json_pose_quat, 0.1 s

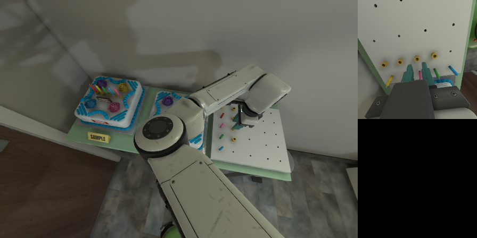R 773 -7 63, 0 0 -100, -100 0 0, 24. Base. Head 10 64. Camera 503 206 580, 43 8 -90, 17 -99 0
{"arm": {"position": [0.773, -0.007, 0.063], "rotation": [0.000, -0.706, 0.708, 0.003], "gripper": 0.024}, "base": [0.000, 0.000, 0.000], "head": [0.173, 1.116]}

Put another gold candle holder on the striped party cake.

{"arm": {"position": [0.772, -0.014, 0.049], "rotation": [0.000, -0.706, 0.708, 0.002]}}
